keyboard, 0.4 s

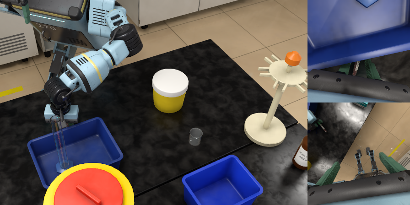R -463 753 1143, 0 100 0, -96 0 28, 110. L -275 1077 894, 0 100 1, -100 0 -2, 36. Camera 1101, 3 71 70, 100 -5 0

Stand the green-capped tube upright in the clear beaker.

L> f9 s1
